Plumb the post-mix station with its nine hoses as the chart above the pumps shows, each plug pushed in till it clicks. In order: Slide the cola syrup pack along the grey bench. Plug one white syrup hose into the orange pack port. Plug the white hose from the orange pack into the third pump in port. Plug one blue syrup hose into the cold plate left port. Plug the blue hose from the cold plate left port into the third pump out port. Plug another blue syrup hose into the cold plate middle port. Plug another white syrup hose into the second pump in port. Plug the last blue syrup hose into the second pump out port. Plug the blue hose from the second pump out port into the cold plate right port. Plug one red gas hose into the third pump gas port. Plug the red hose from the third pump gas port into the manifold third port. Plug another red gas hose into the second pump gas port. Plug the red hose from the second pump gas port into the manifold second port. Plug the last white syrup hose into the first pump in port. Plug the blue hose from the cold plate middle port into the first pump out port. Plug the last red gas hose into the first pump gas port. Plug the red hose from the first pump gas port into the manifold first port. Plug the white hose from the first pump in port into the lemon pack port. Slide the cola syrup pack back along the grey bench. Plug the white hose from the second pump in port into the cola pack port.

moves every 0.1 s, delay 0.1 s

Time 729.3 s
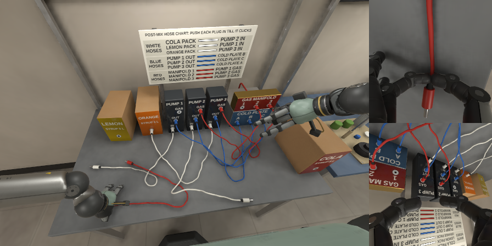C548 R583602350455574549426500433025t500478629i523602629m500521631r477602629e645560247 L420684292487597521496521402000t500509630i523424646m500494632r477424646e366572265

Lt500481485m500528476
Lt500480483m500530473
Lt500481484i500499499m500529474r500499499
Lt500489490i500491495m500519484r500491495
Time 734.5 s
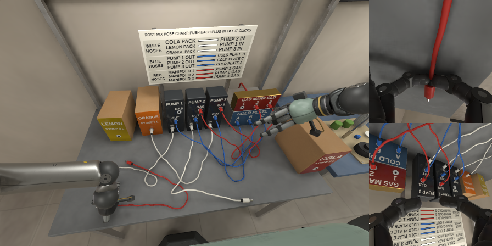C548 R583602350455574549426500433025t500478629i523602629m500521631r477602629e645560247 L417685290466594508511512401001t500511627i523405636m500492630r477406636e379583279

L497499499500500499500r500507504e498495500
L489493499500502498500i500507504r500507504e485484492
L480486500501504496500i500506504m500530475r500506504e472477476
L471478501502506493500t500484490i500506503m500526480r500507504e460470454
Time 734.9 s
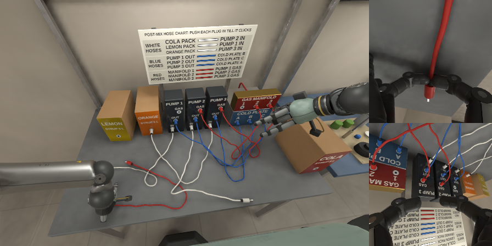C548 R583602350455574549426500433025t500478629i523602629m500521631r477602629e644560247 L414683290468594509509513401001t500510627i523412640m500492630r477414641e376580277

L464472503504509492500t500487492i500507504m500522484r500507503e455465434
L460469506507512493500i500505503m500523483r500503501
L461468510510515495500t500484490i500505502m500526480r500502501
L467466515511516498500t500482488i500502501m500528477r500502501
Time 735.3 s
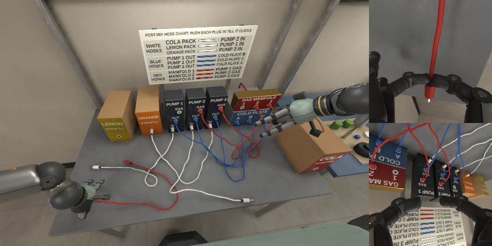C548 R583602350455574549426500433025t500478629i523602629m500521631r477602629e645560247 L400672293480596520496520402001t500511627i523418644m500492630r477421645e360566252

L478464520510516500500t500481486m500530473
L492462526506517501500i500502501r500501500
L506461530503517503500i500501500
L517459532500515504500
